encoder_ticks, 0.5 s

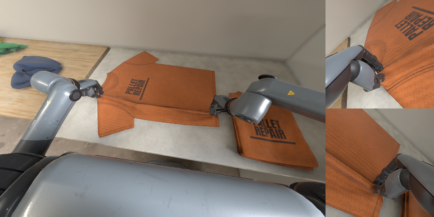R joints 37 93 -45 138 -127 62 -111, 422 -197 29, 0 1 -100, 100 0 0, 1, tips 16 35 124, 24 51 125, 6 53 125, -13 48 121. L joints -22 46 17 135 44 -75 17, 435 401 31, 1 0 -100, -100 0 -1, 0, tips 19 -45 120, 25 -60 125, 6 -59 125, -13 -53 121. Torso joints 549. Base. Head 8 58. Camera 119 9 489, 53 7 -85, 14 -99 0
2472,3105,1541,3622,598,2753,782,1,16,35,124,24,51,125,6,53,125,-13,48,121,1802,2576,2243,3590,2547,1197,2244,0,19,-45,120,25,-60,125,6,-59,125,-13,-53,121,549,0,0,2048,2138,2707

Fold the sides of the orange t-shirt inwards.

2509,3109,1567,3593,671,2767,736,0,23,79,101,22,26,112,6,40,118,-12,49,121,1859,2610,2254,3576,2583,1156,2264,0,22,-72,105,23,-36,114,6,-45,119,-13,-52,121,549,0,0,2048,2137,2707
